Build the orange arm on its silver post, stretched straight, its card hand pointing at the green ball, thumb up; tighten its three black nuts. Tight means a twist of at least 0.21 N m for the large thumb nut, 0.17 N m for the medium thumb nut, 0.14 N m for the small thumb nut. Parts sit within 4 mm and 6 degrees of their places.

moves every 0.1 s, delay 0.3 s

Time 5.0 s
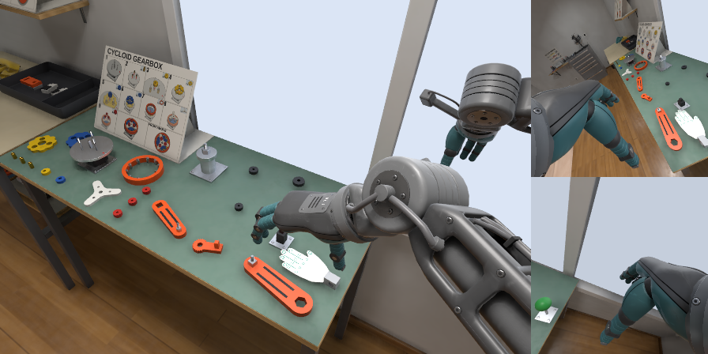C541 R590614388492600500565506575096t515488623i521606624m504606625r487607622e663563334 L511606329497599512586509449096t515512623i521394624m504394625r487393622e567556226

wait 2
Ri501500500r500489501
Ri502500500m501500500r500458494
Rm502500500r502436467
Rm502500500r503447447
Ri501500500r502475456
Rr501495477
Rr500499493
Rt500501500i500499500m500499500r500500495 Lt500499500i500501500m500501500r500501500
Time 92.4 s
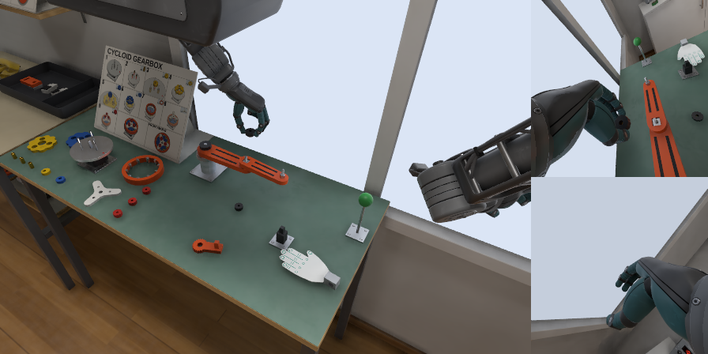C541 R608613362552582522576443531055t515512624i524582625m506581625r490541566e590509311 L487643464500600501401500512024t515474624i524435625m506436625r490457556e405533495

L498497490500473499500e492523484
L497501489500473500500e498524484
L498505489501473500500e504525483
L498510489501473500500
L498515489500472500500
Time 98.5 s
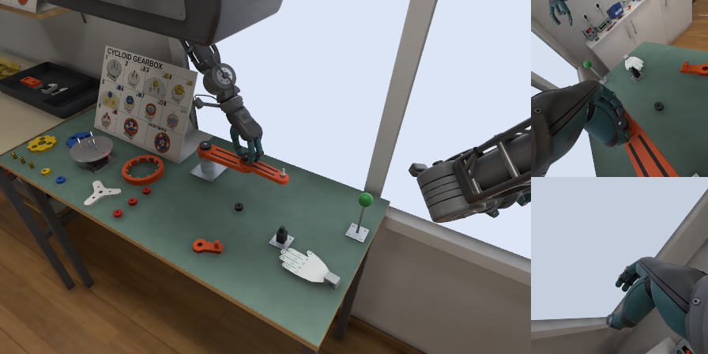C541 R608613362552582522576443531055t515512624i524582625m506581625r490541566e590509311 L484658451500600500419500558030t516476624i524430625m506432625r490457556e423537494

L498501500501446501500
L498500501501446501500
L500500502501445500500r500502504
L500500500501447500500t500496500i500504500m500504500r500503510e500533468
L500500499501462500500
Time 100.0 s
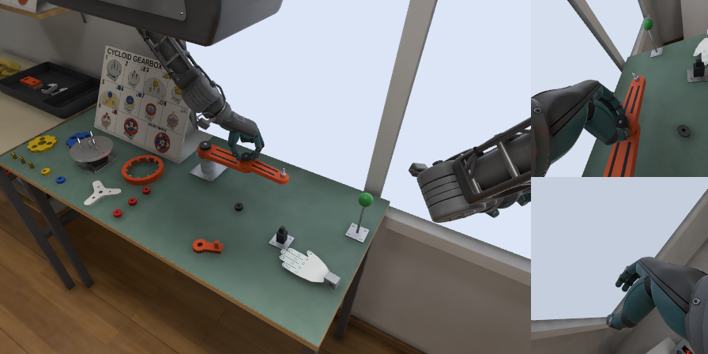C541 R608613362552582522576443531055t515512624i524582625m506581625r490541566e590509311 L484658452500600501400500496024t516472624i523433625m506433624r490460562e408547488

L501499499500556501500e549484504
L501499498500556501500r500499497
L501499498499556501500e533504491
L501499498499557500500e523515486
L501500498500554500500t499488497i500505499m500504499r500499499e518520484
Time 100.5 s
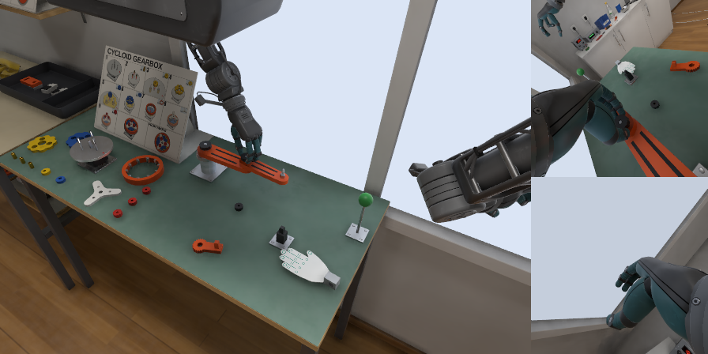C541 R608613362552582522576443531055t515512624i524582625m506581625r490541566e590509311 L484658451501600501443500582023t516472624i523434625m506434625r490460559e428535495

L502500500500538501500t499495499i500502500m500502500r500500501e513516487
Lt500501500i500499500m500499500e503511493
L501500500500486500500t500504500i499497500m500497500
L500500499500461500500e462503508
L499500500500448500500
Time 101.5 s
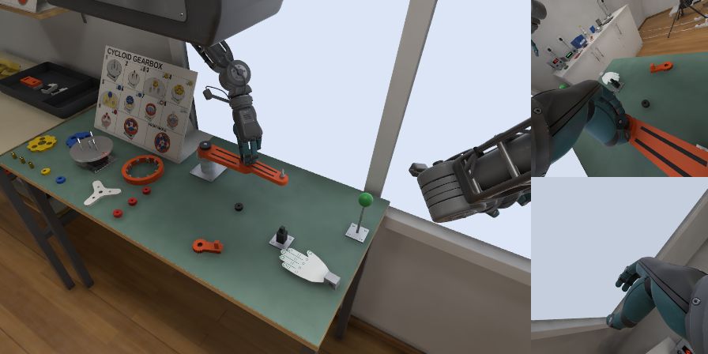C541 R608613362552582522576443531055t515512624i524582625m506581625r490541566e590509311 L484658451499600500451500587030t517476624i523431625m507431625r490459558e423541492

L499500502500449500500e502501499
L498501500500447500500t500499500r500500502e471523490
L499501498500446500500e450540478
L498501500501445501500e454544470
L498500501501445501500
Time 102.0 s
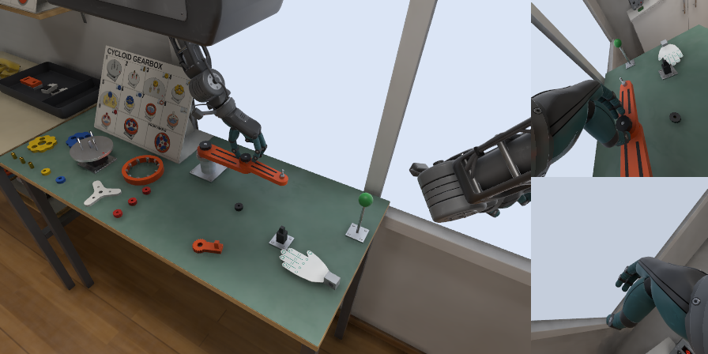C541 R608613362552582522576443531055t515512624i524582625m506581625r490541566e590509311 L485657451501600499401501515033t515478624i524430625m507430625r490460565e425535495

L500500501501445500500e493536469
L500500500501452500500t500495500i500504500m500505500r500500501
L501500499501470500500
L501500500501495500500t500498500i500504500
L502500501500525499500t501498500i500499500m499500500e499485515
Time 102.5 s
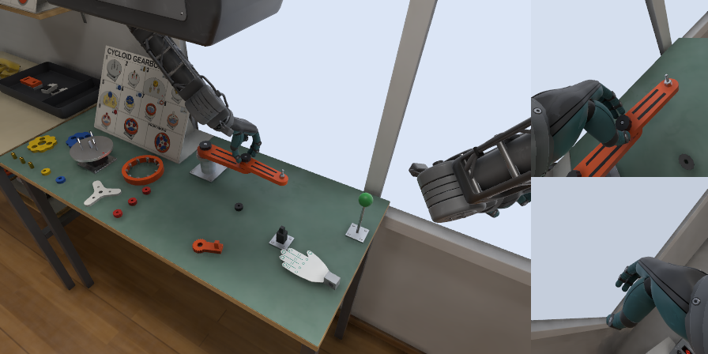C541 R608613362552582522576443531055t515512624i524582625m506581625r490541566e590509311 L484658452499600500426499432033t515477624i524430625m507430625r490460565e409554481

L501500501500546499500t502492498i499501499m500502499r500500498
L500500501500555500500t502485496i499504499m500505498r500500497
L500501499500556500500t500483495i499507498m500507497
L500500499499557500500t499486496m500508497r500500497e503475519
L500500498499557500500t499485496i499508498m500509497r500500497
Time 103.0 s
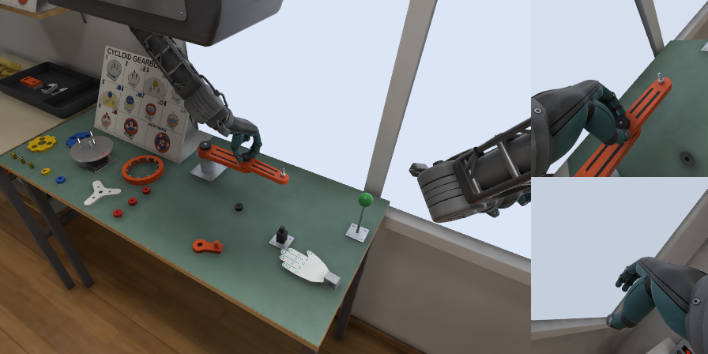C541 R608613362552582522576443531055t515512624i524582625m506581625r490541566e590509311 L484658452500600500421500438026t516474625i524433625m506434625r490460566e409554482

L500500498499556500500t500485496i499507499
L501500499499556500500r500500497
L501500500499556500500
L500500499499557500500m500508497r500499497e546488500
L501499499499557500500e538498494
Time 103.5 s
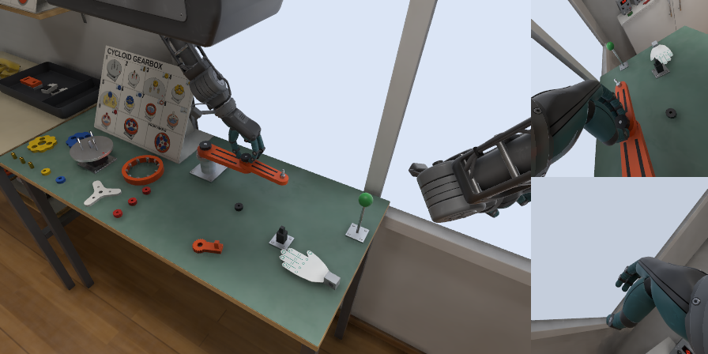C541 R608613362552582522576443531055t515512624i524582625m506581625r490541566e590509311 L484658451500600501409500542023t516473624i523434625m506434625r490460561e415540493

L501500498500556501500e529508489
L501500498500556501500r500499498e522517485
L501500499500549501500t500490498i500504499m500505499r500499499e516520484
L501500499500530501500t500498500i500501500m500501500r500500501
L500500499500505500500t500502500i500498500m500498500r500501501e494509497
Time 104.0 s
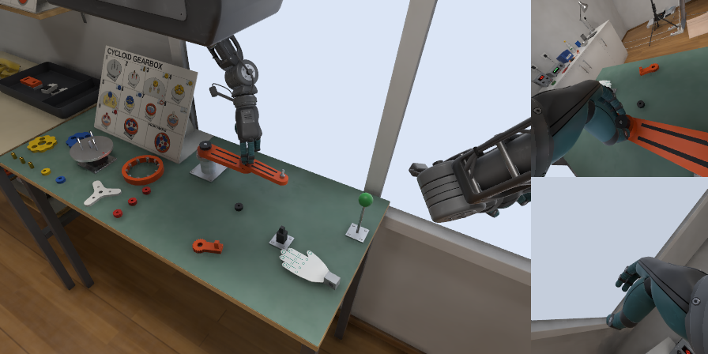C541 R608613362552582522576443531055t515512624i524582625m506581625r490541566e590509311 L484658451501600500487500599023t516473624i523434625m507435625r490459558e436536493

L500500500500476500500t499503500i500496500m500496500e471506505
L499500500500454500500
L499500500500446500500
L500500500500445500500m500499500r500500503
L500500500500448500500m500499500r500501505
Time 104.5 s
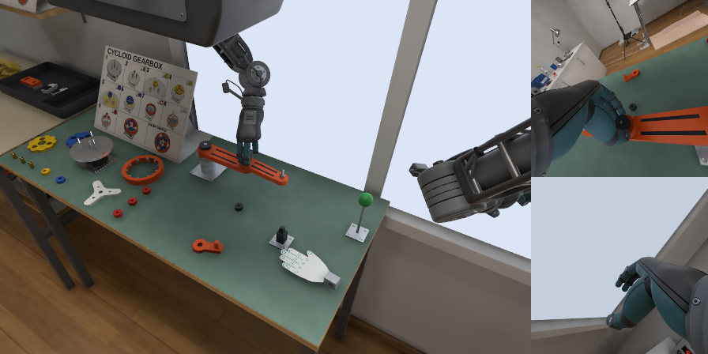C541 R608613362552582522576443531055t515512624i524582625m506581625r490541566e590509311 L484658451500600500500500600029t516476624i524431625m507432625r490459558e435542489

L501499499500450499500r500501506
L501499499499449499500r500500505e523480508
L501499501500448499500t499501500e512493502
L498501501501446500500r500500502e481515493
L497502498500446501500t500499500e455535483
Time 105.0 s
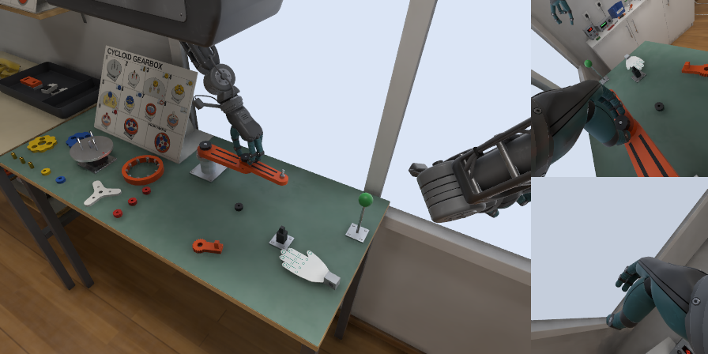C541 R608613362552582522576443531055t515512624i524582625m506581625r490541566e590509311 L485658451500600500419500558032t516477624i524430625m507430625r490460563e423537494

L498501499500445501500e449543473
L498501502501445501500
L499500502501445500500e486537468
L501500500501447500500i500499500
L500500499501464500500
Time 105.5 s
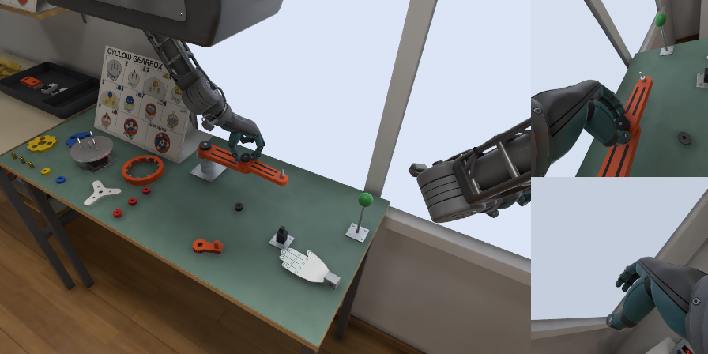C541 R607613362552582522576443531055t515512624i524582625m506581625r490541566e590509311 L484658451500600499407500464033t515477625i524430625m507430625r490460566e413546489

hold
hold
L501500501500500500500
hold
hold
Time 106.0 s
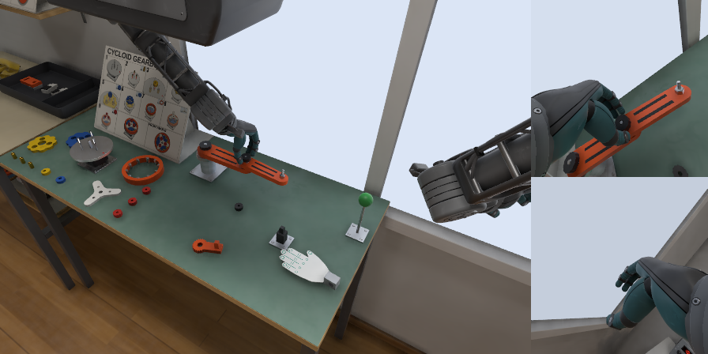C541 R608613362552582522576443531055t515512624i524582625m506581625r490541566e590509311 L484658452500600500444500417033t515477625i524429625m507430625r490460566e409559477

L500501499500498500500t500494500i500504500m500505500
L501501499500500500500e503500501
L501500499500519500500t500498500i500504500e501488512
L501500500500541500500t501498499i499500500m500500499
L500500501500553499500t501491497i499502499m500503498r500500499e499469528
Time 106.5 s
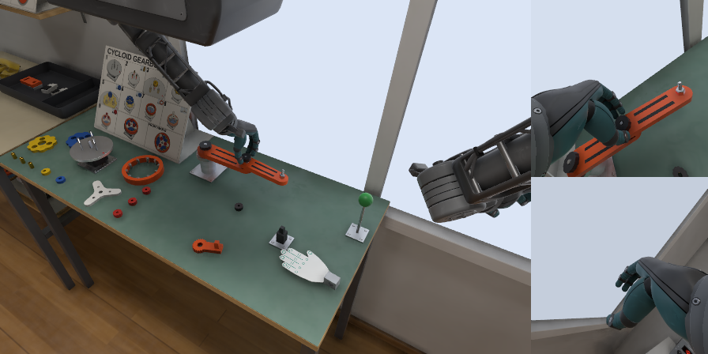C541 R608613362552582522576443531055t515512624i524582625m506581625r490541566e590509311 L484658452500600500446500416029t515475625i524431625m507432625r490460566e409559476

L499500500500556500500t500483496i499505499m499506498r500500497e498471525
L499500501500556500500t499482495i500507498m499508497e499474520
L500500500499556500500t499484496r500500497
L501499500499556500500i499507498m500510497r500500497
L501499501499556500500t499485496
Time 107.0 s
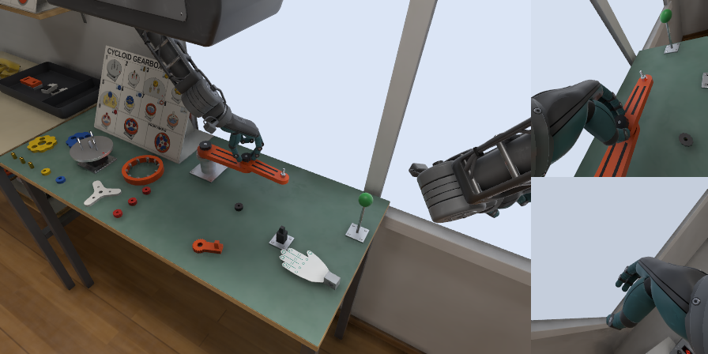C541 R608613362552582522576443531055t515512624i524582625m506581625r490541566e590509311 L484658451500600501402500479024t517472624i523433625m506433625r490460564e409549486

L501499500499556500500r500500497
L501499500499556500500e547486502
L502499500499556500500t498484495m500508497r500499497e542494496
L502499499500556501500e532505491
L503499498500556501500e524516486
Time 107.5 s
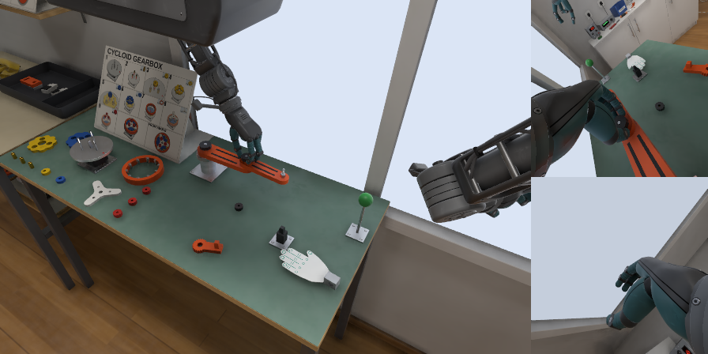C541 R608613362552582522576443531055t515512624i524582625m506581625r490541566e590509311 L484658451501600500430500571023t516472624i523435625m506434625r490460560e424536494

L503499498500552501500t498487497i500504499m500506498e518519484
L503499499500535500500t499496499i500501500m500502499e512515488
L503499499500513500500t500501500i500499500m500499500r500500501e501509494
L502499499500484500500t500503500i500497500m500497500
L501500498500459500500t499503500m500497500
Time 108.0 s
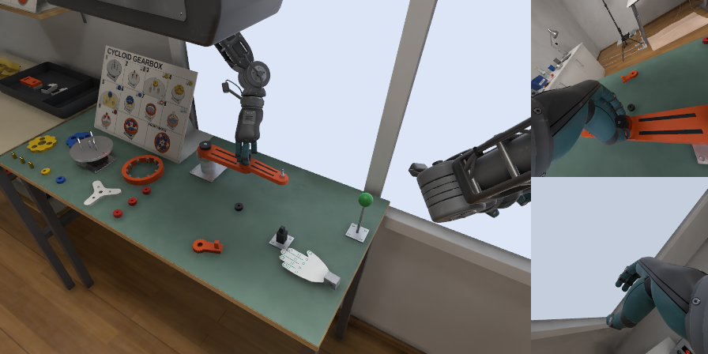C541 R608613362552582522576443531055t515512624i524582625m506581625r490541566e590509311 L484658451500600500510500599023t516472624i523435625m506434625r490459557e438540490

L500500499500447500500
L500500500500445500500i500501500
L500500500500447499500t500501500i499500500m500499500r500501501
L501500499500449499500t499501500i500499500r500501504
L501500499499449499500r500501506e516481509
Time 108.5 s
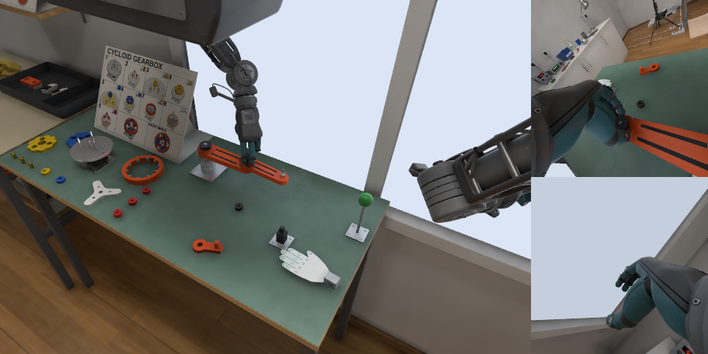C541 R608613362552582522576443531055t515512624i524582625m506581625r490541566e590509311 L484658451500600500476500597030t516476624i524431625m506431625r490459558e428541491

L502499501499448499500i500498501e516489504
L499500501500447500500r500500503e490509496
L498501499501446500500t500499500i500499500e462529486
L498501499501445501500r500500501e449542475
L499501500500445501500
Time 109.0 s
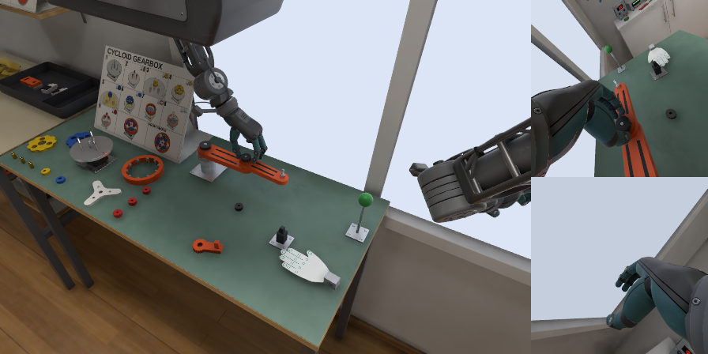C541 R608613362552582522576443531055t515512624i524582625m506581625r490541566e590509311 L485658451501600499404501529033t515478625i523430625m506430625r490460564e426535495

L499501501500445501500m501500500
L500500501501445500500t500498500m501501500r500500501e496536468
L500500500501457500500t500494500i500504500m500505500
L501500500501476500500m500505500
L501500501501505500500t500499500
